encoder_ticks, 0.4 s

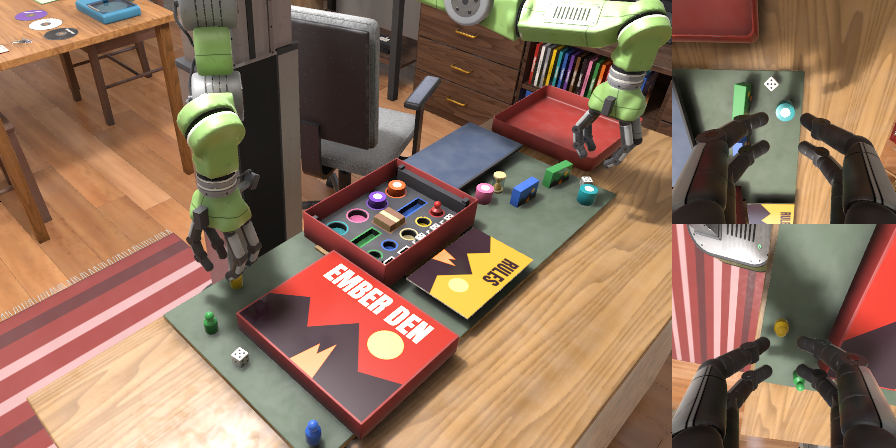R joints 35 -17 26 106 118 149 68, 334 -363 884, 1 -6 -100, 97 25 0, 29, tips 18 -23 147, 18 22 147, -18 22 146, -18 -22 147. L joints 11 32 38 27 138 119 -52, 638 331 929, 0 0 -100, 100 -1 0, 34, tips 18 25 147, 18 -25 147, -18 -25 146, -18 26 146. Torso joints 764. Base. Camera 969 -731 1546, -55 54 -63, 70 71 0
2451,1850,2350,3252,3390,3743,2826,29,18,-23,147,18,22,147,-18,22,146,-18,-22,147,2174,2409,2484,2357,3622,3405,1452,34,18,25,147,18,-25,147,-18,-25,146,-18,26,146,764,0,0,2048

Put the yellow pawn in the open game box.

2450,1863,2306,3262,3430,3693,2868,29,18,-23,147,18,23,147,-18,22,147,-18,-22,146,2174,2409,2484,2357,3622,3404,1453,35,18,25,147,18,-26,147,-18,-25,146,-18,26,147,764,0,0,2048
